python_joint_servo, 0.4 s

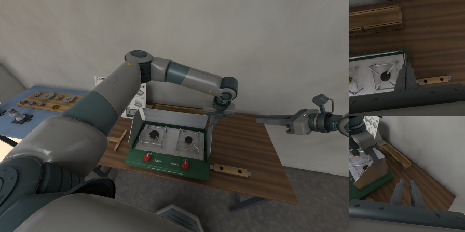R joints 59 59 -56 116 -97 53 -5, 641 -201 291, 44 63 -64, 81 -58 0, 20. L joints 93 16 -99 102 -98 83 100, 593 6 208, 16 3 -99, 22 -98 0, 1. Torso joints 783. Base. Head 23 46. Camera 130 29 709, 64 27 -72, 39 -92 0
right.servo_j([1.037, 1.037, -0.973, 2.018, -1.689, 0.920, -0.089])
right.gripper.move(0.020)
left.servo_j([1.622, 0.285, -1.728, 1.788, -1.719, 1.442, 1.744])
left.gripper.move(0.001)
torso.move(0.783)
base.move(0.000, 0.000, 0.000)
head.move(0.401, 0.799)

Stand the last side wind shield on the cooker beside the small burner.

right.servo_j([1.037, 1.037, -0.973, 2.019, -1.690, 0.920, -0.088])
left.servo_j([1.609, 0.301, -1.736, 1.819, -1.752, 1.424, 1.765])
left.gripper.move(0.000)
head.move(0.400, 0.799)
